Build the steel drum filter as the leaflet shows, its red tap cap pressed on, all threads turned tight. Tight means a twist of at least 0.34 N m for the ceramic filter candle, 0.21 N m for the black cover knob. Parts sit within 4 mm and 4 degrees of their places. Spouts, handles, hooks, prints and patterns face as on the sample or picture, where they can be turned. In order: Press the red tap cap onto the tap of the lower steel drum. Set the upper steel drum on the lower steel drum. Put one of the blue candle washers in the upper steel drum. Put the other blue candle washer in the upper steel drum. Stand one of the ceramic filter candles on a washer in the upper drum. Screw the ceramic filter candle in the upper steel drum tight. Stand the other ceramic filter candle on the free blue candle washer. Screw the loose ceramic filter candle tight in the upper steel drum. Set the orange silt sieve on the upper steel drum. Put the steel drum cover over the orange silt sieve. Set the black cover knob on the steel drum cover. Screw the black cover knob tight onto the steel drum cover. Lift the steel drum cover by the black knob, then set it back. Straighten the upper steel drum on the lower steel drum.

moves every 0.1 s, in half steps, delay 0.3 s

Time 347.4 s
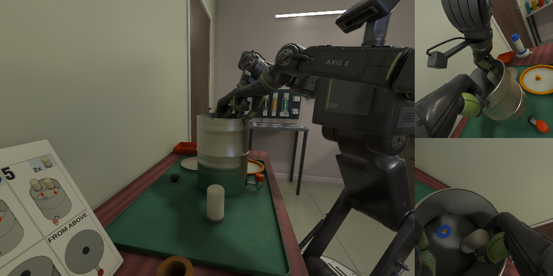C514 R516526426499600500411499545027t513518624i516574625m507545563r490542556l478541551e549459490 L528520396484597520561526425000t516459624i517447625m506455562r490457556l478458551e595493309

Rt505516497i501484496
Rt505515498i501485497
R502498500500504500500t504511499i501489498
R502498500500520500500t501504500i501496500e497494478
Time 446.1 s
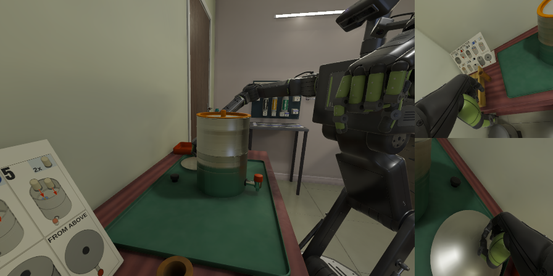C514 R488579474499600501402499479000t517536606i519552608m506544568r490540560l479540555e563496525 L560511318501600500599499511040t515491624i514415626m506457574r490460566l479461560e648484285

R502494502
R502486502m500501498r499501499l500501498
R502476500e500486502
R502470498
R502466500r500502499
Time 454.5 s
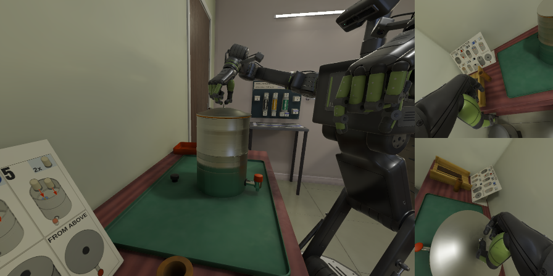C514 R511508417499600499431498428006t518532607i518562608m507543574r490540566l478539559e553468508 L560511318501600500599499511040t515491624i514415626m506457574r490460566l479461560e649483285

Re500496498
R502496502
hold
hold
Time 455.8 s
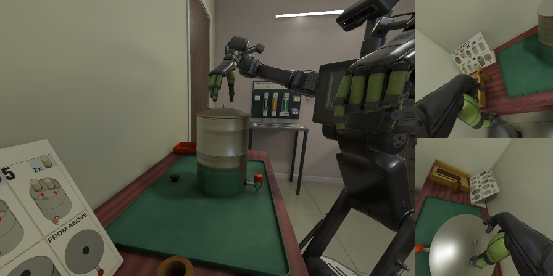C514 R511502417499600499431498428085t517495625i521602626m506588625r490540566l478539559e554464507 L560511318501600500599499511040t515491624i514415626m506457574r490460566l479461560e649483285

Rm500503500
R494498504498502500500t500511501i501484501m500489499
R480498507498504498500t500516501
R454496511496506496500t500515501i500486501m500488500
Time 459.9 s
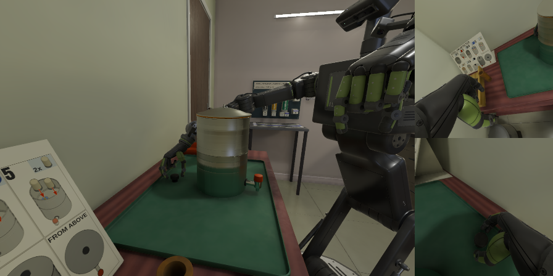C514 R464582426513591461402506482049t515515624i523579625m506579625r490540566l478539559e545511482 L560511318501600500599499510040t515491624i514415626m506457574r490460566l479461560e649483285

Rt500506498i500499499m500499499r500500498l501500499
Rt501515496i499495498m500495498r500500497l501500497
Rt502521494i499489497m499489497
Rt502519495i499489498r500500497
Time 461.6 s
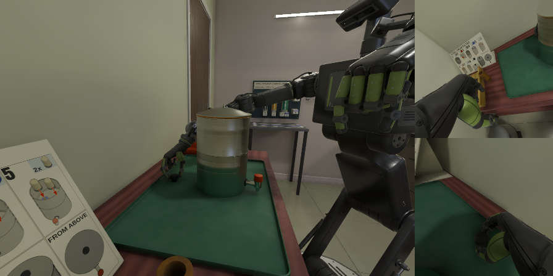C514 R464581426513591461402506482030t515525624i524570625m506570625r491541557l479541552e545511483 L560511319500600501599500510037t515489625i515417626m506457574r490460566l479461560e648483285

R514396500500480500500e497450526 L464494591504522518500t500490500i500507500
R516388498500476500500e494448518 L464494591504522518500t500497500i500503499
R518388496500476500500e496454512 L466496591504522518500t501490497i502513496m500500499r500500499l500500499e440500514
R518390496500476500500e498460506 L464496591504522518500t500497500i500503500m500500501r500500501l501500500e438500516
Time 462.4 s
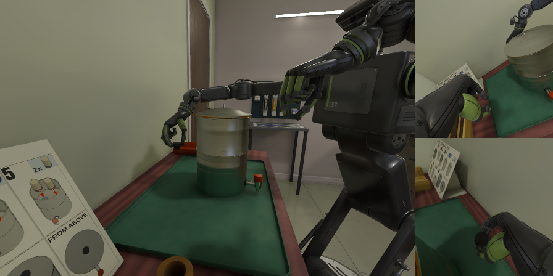C514 R468544425520591465408506461030t515525624i524570625m506570625r490543556l478542551e544492493 L545509353480598508596521483001t516466623i516444624m506457573r490460565l479461559e628483289

R530394493500474500500 L464494589504522518500t499508503i498491503m500500502r500500502l500500502
R544398489500472500500 L464496589506522518500m500500502e437512540
R556406489500472500500 L466496589506520518500
R574424486500472498500e508466510 L468494583504520516500
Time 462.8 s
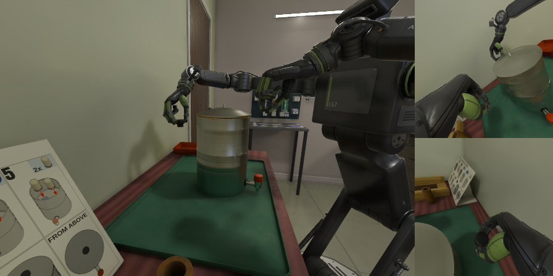C514 R472521424527591469417506445030t515525624i524570625m506570625r490543556l478542551e544483491 L536509372470594515589533468000t516461622i517448623m506456573r490459565l479461559e613486295

R588444484500472498500e513472524 L470496577502518514500
R598466482500474500500e511486532 L477496557502514512500
R594482482500478500500 L487496534502508508500
R574488484500484500500 L496498514
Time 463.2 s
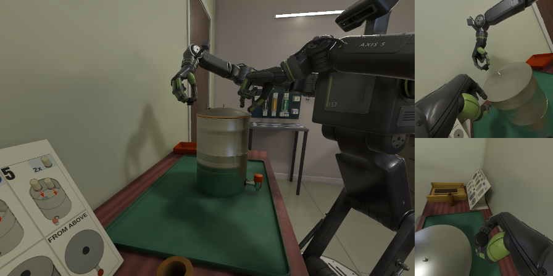C514 R483501422533591475430506429030t515525624i524570625m506570625r490543556l478542551e545475492 L527508391462590524578544456004t515467625i516440625m506456575r490460566l478461560e600489303

R548492489500490498500 L500498502502500502500
R524496493500494498500 L502498498
hold
hold
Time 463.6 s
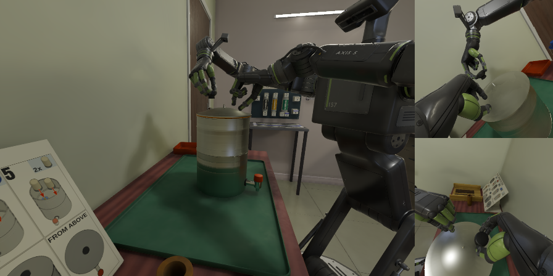C514 R501496419536591481442506419030t515525624i524570625m506570625r490543556l478542551e548473500 L523508401459587527572549451004t515467625i516440625m506456575r490460566l478461560e595491309

hold
hold
hold
R504498498 L504498498
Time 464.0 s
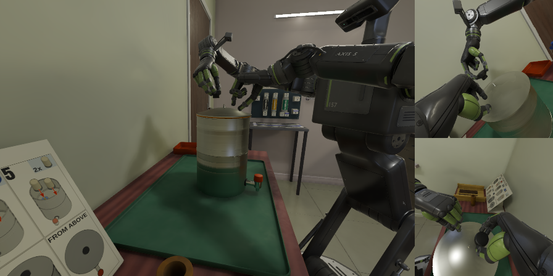C514 R504496418537591482445506417030t515525624i524570625m506570625r490543556l478542551e548473500 L523508401459587528572550452004t515468625i516440625m506456575r490460566l478461560e595491309

R504498496 L506498496
hold
hold
L502496500
hold
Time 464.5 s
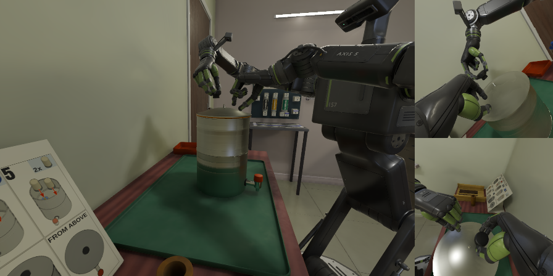C514 R504496418538591482445506417030t515525624i524570625m506570625r490543556l478542551e548473500 L523508400459587528572550452004t515468625i516440625m506456575r490460566l478461560e595491308

R510500500 L502500500
R520504497 L504506500
R528510497500500502500 L504510498
R536514497 L504512498
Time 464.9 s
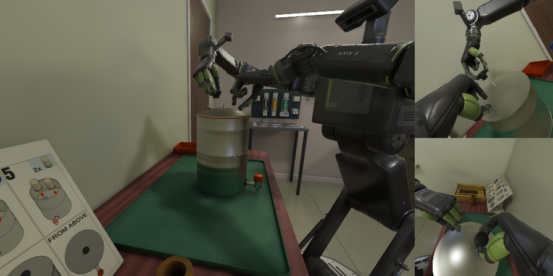C514 R504496418538591482444506417030t515525624i524570625m506570625r490543556l478542551e548473500 L523507400459587528572550452004t515468625i516440625m506456575r490460566l478461560e595491308

R534516499502500502500 L504514498
R520514499 L504512498
R510514498 L502506498
R504516498
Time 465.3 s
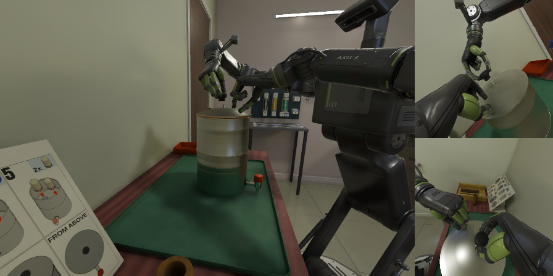C514 R510499417537591482444506417030t515525624i524570625m506570625r490543556l478542551e549475504 L524510400459587528572550452004t515468625i516440625m506456575r490460566l478461560e595492308

R502516500
R502512500 L500502500
R502506500
hold
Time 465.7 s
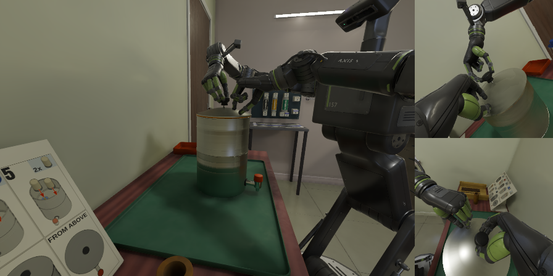C514 R512503417536592483444506417030t515525624i524570625m506570625r490543556l478542551e550476505 L524511400459587528572550452003t515466624i516440625m506456575r490460566l478461560e596494308

hold
R504502500500518500500 Lt499502500
R504502502500536500500
R506502502500548500500e519480528
R506502502500552500500
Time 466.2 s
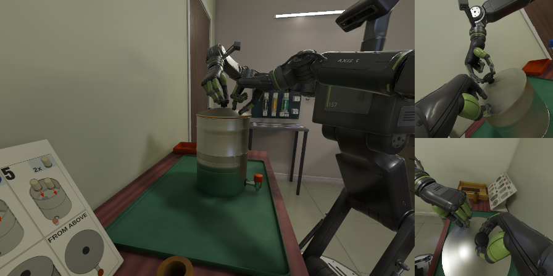C514 R512504417536592482444506417030t514525624i524570625m506570625r490543556l478542551e550477506 L524511400459587528572550452003t515466624i516440625m506456575r490460566l478461560e596494308

R506502502500550500500
R506502500502544498500t502514497i499493499m500493498
R504500500502524498500t501505499i499498499m500498499 Lt500502501
Rt500499500i500501500m500501500
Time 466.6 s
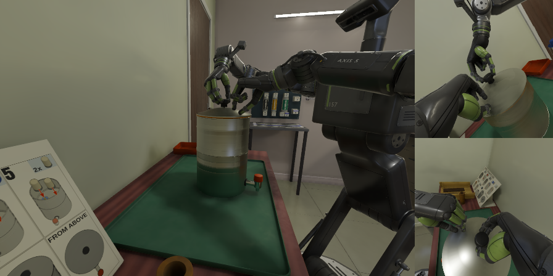C514 R512504417528592471421505439030t514525624i524570625m506570625r490543556l478542551e554474512 L524511400459587528572550452004t515467624i516440625m506456575r490460566l478461560e596494308

R504500498500502500500t500497500i500503500m500503500 Lt500503501
R504498498t500495500i500505500m500505500
Rt501493500i500507500m500507500r500498504l501498503
R502496500i500505500l501497504
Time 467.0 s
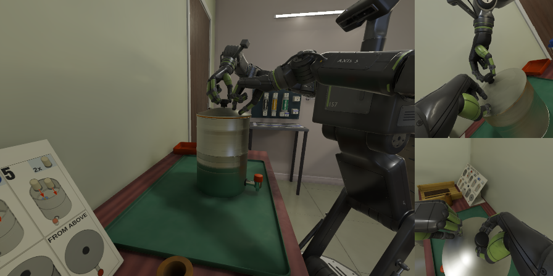C514 R512504417522592467411506455032t514524624i524571625m506571624r490543556l478542551e555472513 L524511400459587528572550452003t515466624i516440625m506456575r490460566l478461560e596494308

Rm500502500r500498507l500499504
Rm500500501r500500504l500499502
Rt500499501r500500503l500500502
Rr500500502 Lt500504501
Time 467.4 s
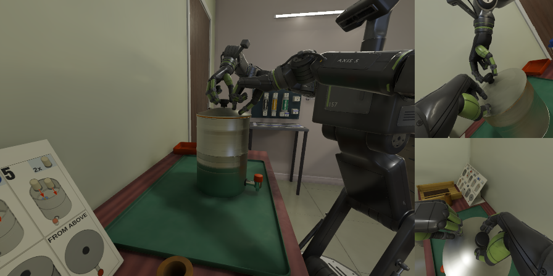C514 R512504417522592466410506456045t514517624i524577625m506578625r490541559l479540553e555472513 L524511400459587528572550452003t515467624i516440625m506456575r490460566l478461560e596494308

Rr500500502l500500502
R500498500r500500502
Rr500500502l500500502 Lt499504501
hold
hold
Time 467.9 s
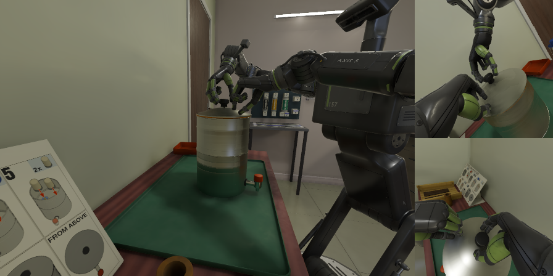C514 R512504417522592466410506456047t515515625i524578625m506578626r490541564l478540557e556472513 L524511400459587528572550452004t515467624i516440625m506456575r490460566l478461560e596494308

R504498498502486506500l501500501
R504496496506472512500
R502496496508460516500
R502498496508454518500
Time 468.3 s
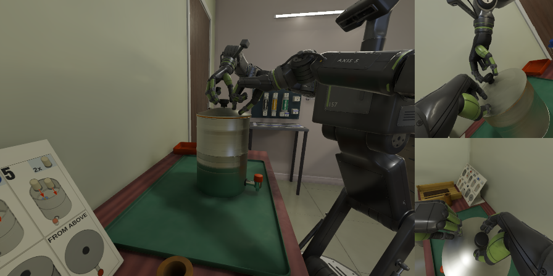C514 R512504417522592467411505455047t515516625i524578625m506578626r490541566l478540559e556472513 L524511400459587528572550452004t515467624i516440625m506456575r490460566l478461560e596494308

R504498494509448520500e490502484
R504498494511446522500
R504496496511444522500
R504496496511444522500 Lt500504500
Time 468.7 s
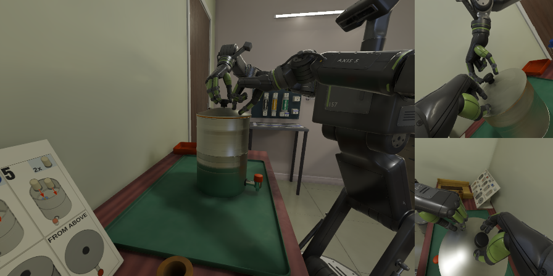C514 R512503417519596479429499430047t515516625i524578625m506578626r490541566l479540559e554473511 L524511400459587528572550452004t515467624i516440625m506456575r490460566l478461560e596494308

R504496496511446522500
R506498496511450520500
R506498496508458516500
R504498498506466512500 Lt499504501
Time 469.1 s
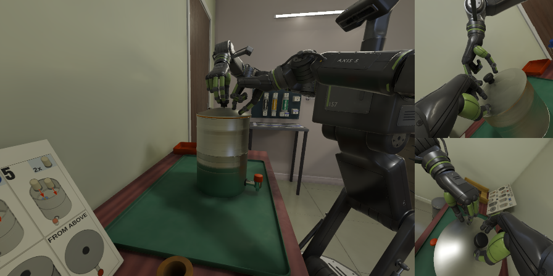C514 R512503417509599493464497407047t515516625i524578625m506578626r490541566l479540559e551474507 L524511400459587528572550452004t515467624i516440625m506456575r490460566l478461560e596494308

R502498498502480508500
R502498500
Lt499504502
hold
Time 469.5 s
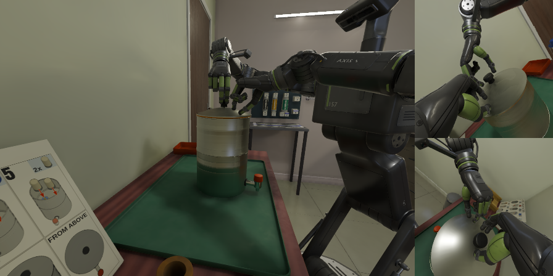C514 R512503416500600500492500400047t515516625i524578625m506578626r490541566l479540559e549475503 L523511400459587528572550452004t515467624i516440625m506456575r490460566l478461560e596494308

Rt500507500i500495501m500494500
R504498500t500512500i500489501m500488500
R504498500502502500500t500505500i500494500m500495500
R504498500502504500500t501506499m500498499r500500499
R504498500500504500500t502513496i499497498m500497497r500500497l500500498
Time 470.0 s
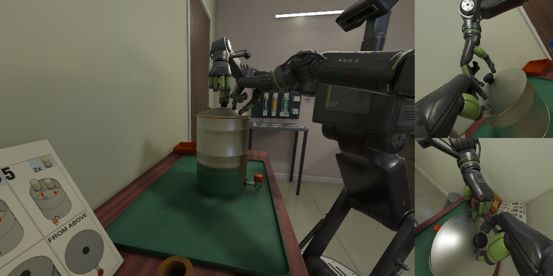C514 R512503416499600500493500400045t515517625i524577625m506577626r490541566l479540559e549475502 L524511400459587528572550452004t515467625i516440625m506456575r490460566l478461560e596494308

Rt502521494i499492498m500492497 Lt500505500
R502500498500506500500i499492498r500500497l501500497e504492504
R502500498500526500500t502520495i499490498m500490498r500500497
R502500498500548500500l501500498
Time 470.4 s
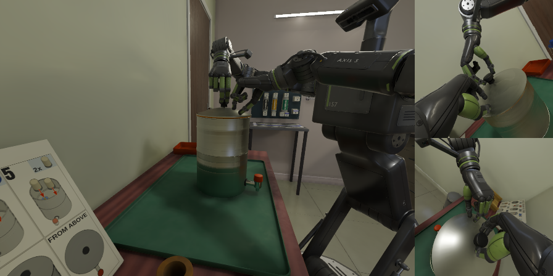C514 R512503417499600501491501400032t515523624i524570625m506570625r490541565l479540559e549475503 L524511400459587528572550452004t515467625i516440625m506456575r490460566l478461560e596493308

R502502498500570500500r500500497l500500498
R502502500500586500500l500500498 Lt501504501
R502502500500592500500
R500502500500596500500m499490497r500501497l500501498
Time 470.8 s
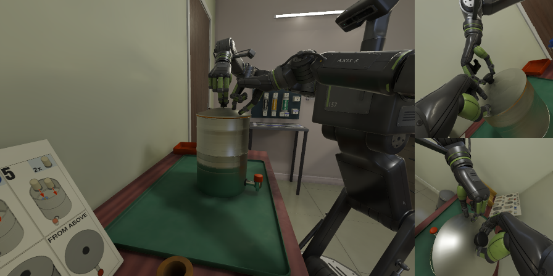C514 R512504417499600501473500404030t514525624i524569625m506569625r490541561l479540556e551473505 L524511400459587528572550452005t515468624i516440625m506456575r490460566l478461560e596494308

R500502500502600500500e493454454
R500502500502606500500
R500502500502604500500t503520494m500491497r499501499l500501498 Lt501503502
R500502500502600500500
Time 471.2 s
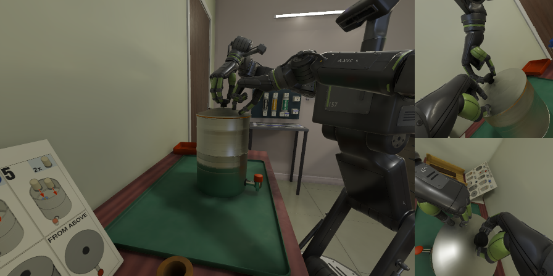C514 R512503417499600500419500442029t514525624i524569625m506569625r491541559l479540553e552466505 L524511400459587528572550452005t515468624i516440625m506456575r490460566l478461560e596494308

R500502502502590500500e488474418
R500502502502576500500t503519495i499492498m500492497r500501499
R500500502502546500500t501509498i499497499m500496499
R502498502500518500500t500499500i500501500m500501500r500499500 Lt500504500
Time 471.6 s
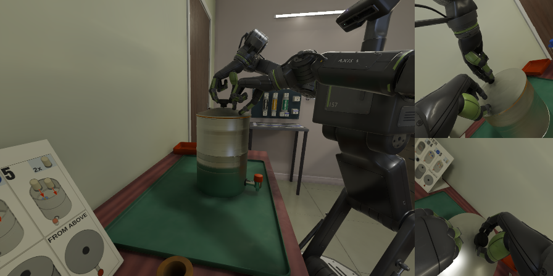C514 R512503416499600500401499513029t514524624i524569625m506569625r490542557l478541551e549458490 L524511400459587528572550452004t515467625i516440625m506456575r490460566l478461560e596494308

Rt500497500i500503500m500502500r500499501
R502496504500496500500t501496500i500505500m500504500
R502496502502480500500t501493500i500507500m500507500r500500503l500499501
R502496500500458500500t501494500r500499504l500498505
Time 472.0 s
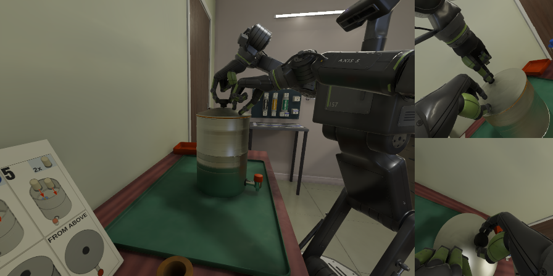C514 R512503416499600500412499548031t513523624i524570625m506570625r490542556l478541551e548455480 L524511399459587528572550452004t516467625i516440625m506456575r490460566l478461560e596494308

R502498502500434500500t501497500l500499504e507512558
R502498504500416498500r500499506l500499503
R502498502500404500500l501498503 Lt499504501
R502498500500396500500r500500504e514540576 L502502502
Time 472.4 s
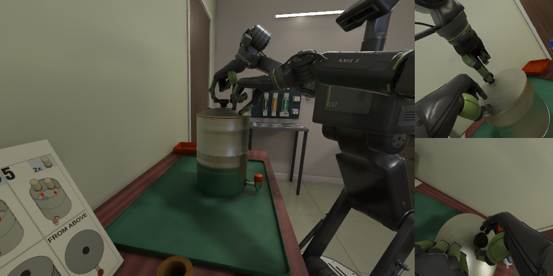C514 R512503416499600501406499533044t514517624i524576625m506576625r490541559l478540552e549456484 L524511400459587528572550452004t516467624i516440625m506456575r490460566l478461560e596494308

R502498500500396500500r500500502l501499502
R502498500498402500500l500500501
R502498500500404500500l500501501
R502498500500404500500
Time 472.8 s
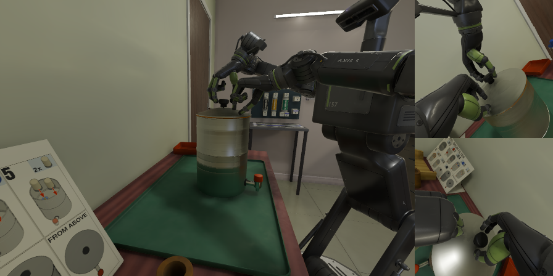C514 R512503417499600501406500465046t515516624i524577625m506577625r490540565l479538557e551462500 L524511400459587528572550452004t515468624i516440625m506456575r490460566l478461560e596494308

R502498500500410500500l500501501e488528490
R504500500500422500500 Lt501503500
R504498498498444500500t500510500i500490500m500490500l500500501
R504498500500474500500t500512500i500489500m500489500
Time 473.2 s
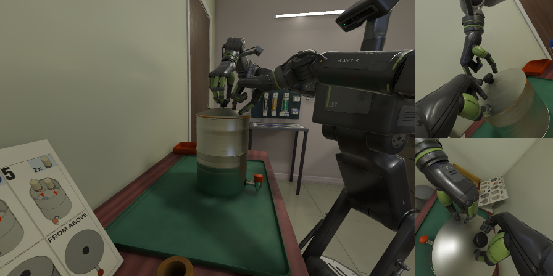C514 R512503417499600501453501412046t515516624i524577625m506577625r490540566l479539558e552471506 L524511400459587528572550452004t514468625i516440625m506456575r490460566l478461560e596494308

Rt500501500i500499500m500499500
Rt501506499i499500500m500500499r500500499l501500499 Lt500503501
R502500500500504500500t501514497i499496499m500496498r500500497l501501498
Rt502522494i499489498m500490497l501501497
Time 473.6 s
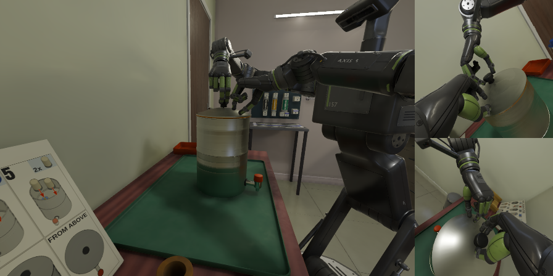C514 R512503417499600500492500400033t515522624i524570625m506570625r490540566l478539559e549474503 L524511400459587528572550452005t515468624i516440625m506456575r490460566l478461560e596494308

R502500500500514500500r500500497
R502502498500534500500t502520495i499490498m500490498r500500497l500500498
R502504498500556502500r500500497l500500498 Lt501502501
R500504500500578502500r500500497l500500498e516468518
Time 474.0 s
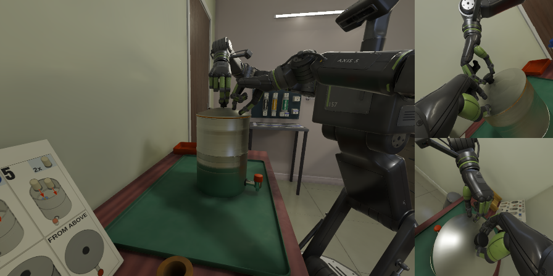C514 R512503417499600501491501400030t515525624i524570625m506571624r490540564l479540557e549474503 L524511400459587528572550452005t514468624i516440625m506456575r490460566l478461560e596494308

R500504500500590500500t502520494r500500497l500501498
R500504500500594500500
R500504500500598500500m499490497r500501498l500501498
R500504500500604500500 Lt501503501
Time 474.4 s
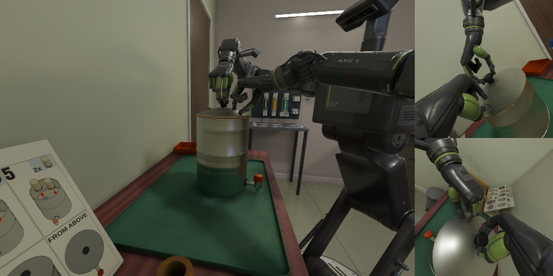C514 R512503417499600501453500412029t515525624i524569625m507570625r490540560l479540555e552470507 L524511400459587528572550452004t515467624i516440625m506456575r490460566l478461560e596494308

R500504502500608500500e486454426
R498504502502604500500r499501499l500501499
R500504502502596500500
R500504504502584500500 Lt501504501
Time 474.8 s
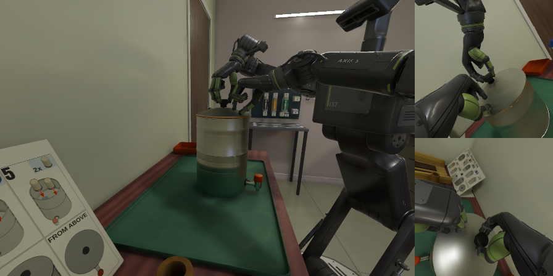C514 R512503416499600500407499464029t515525624i524569625m506570625r490541558l478541552e552462501 L524511400459587528572550452004t515467624i516440625m506456575r490460566l478461560e596494308

R500504504502566500500r500501499l500500499e494486440
R502504504500538500500
hold
hold
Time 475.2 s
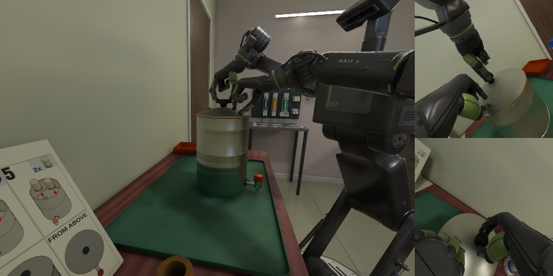C514 R512503416499600500406499533029t515525624i524569625m506570625r490541557l478542552e549455484 L524511399459587528572550452003t516466624i516440625m506456575r490460566l478461560e596494308

R502502504502500498500 Lt500504501
hold
hold
Rt502514497i499494499m500493498r500501500 Lt499505501
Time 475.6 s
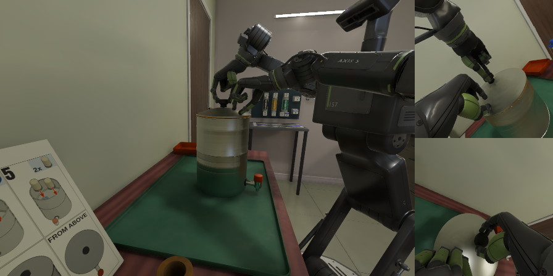C514 R512503416498600500412499548029t515525624i524569625m506570625r490542556l478542551e549454480 L524511400459587528572550452004t516467625i516440625m506456575r490460566l478461560e596494308

R502500504500498500500t500504499i500498499m500498499r500501500
Rt500499500i500501500m500501500r500499500
R502498504500494498500t500497500i500503500m500503500r500499500
R502498500500474498500t500495500i500506500m500505500
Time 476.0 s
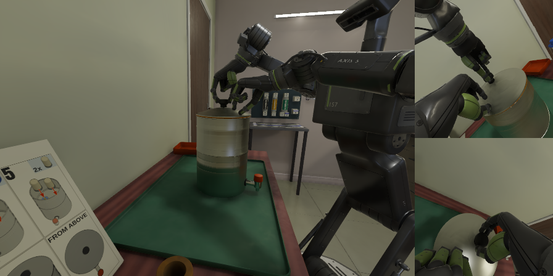C514 R512503416499600500412499548030t515525624i524569625m506570625r490543556l478542551e549454480 L524511400459587528572550452004t516467625i516440625m506456575r490460566l478461560e596494308

R504498498500450500500t499493500i500508500m500507500r500499502l500499501 Lt499505500
R504498500500428500500i500506500m500505500r500499506l501498505
R502498500500412500500t500497500i500502500r500499505e510524574
R502498502500400500500l501498504
